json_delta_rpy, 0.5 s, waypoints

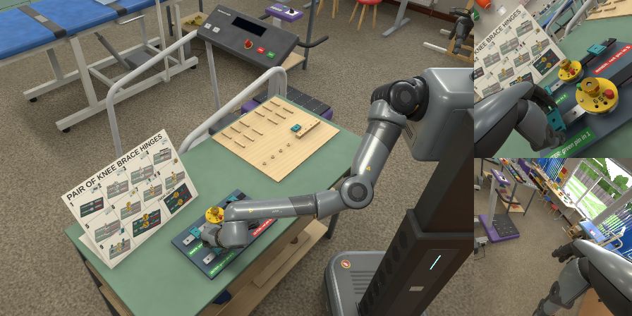R 471 -154 476, 0 -1 -100, 94 -34 0, 96, tips 17 -13 122, 29 106 123, 6 107 125, -18 107 121. L -135 738 60, 0 0 -100, -71 -71 0, 43, tips 16 -16 124, 26 -76 125, 6 -76 125, -13 -42 57. Base. Camera -823 680 1142, 72 -1 -70, -1 -100 0

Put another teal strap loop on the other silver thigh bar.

{"right": {"position": {"x": 0.2, "y": 0.4, "z": 0.0}}, "left": {"position": {"x": -1.5, "y": -0.6, "z": -8.4}, "rotation": {"roll": 0.0, "pitch": 0.0, "yaw": 1.0}, "grip": 0.30, "thumb": {"thumb_x": 1.3, "thumb_y": -16.8, "thumb_z": -2.9}, "index": {"index_x": -0.9, "index_y": 7.7, "index_z": -1.1}, "middle": {"middle_x": 0.0, "middle_y": 7.8, "middle_z": -1.9}, "ring": {"ring_x": 0.2, "ring_y": 0.8, "ring_z": 0.4}}}
